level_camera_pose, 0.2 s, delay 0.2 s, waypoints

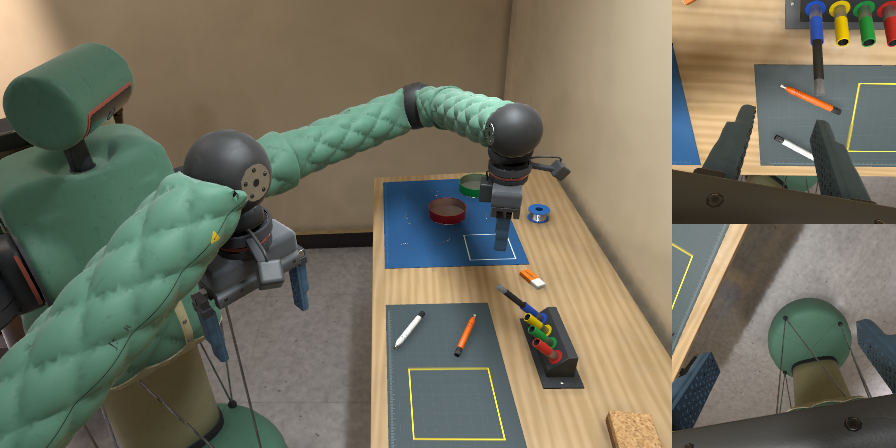R -131 429 458, 0 100 0, -75 0 -66, 110. L 257 546 772, -1 100 1, -29 1 -96, 45. Camera 759, -5 54 84, 100 9 0
R467607364500600500425500434110 L564637443499600501471501404045

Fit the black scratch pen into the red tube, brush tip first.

R467607365500600500425500434110 L568649433500600500493500400045
